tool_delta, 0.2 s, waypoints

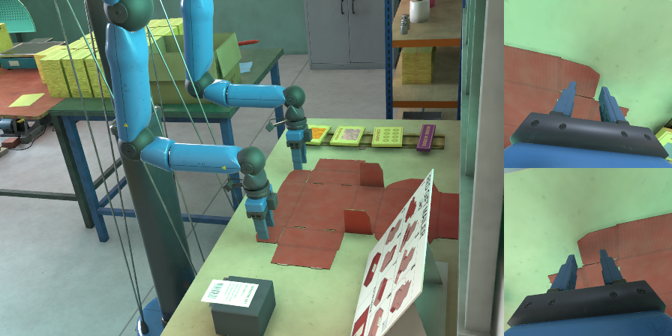R -72 886 1301, 6 99 8, 31 -10 94, 44. L 49 886 1662, 0 99 -10, 32 10 94, 44. Base. Camera 925, -6 47 88, 99 12 0

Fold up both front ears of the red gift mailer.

R502498518502504500500 L502502519498504499500 B500500500
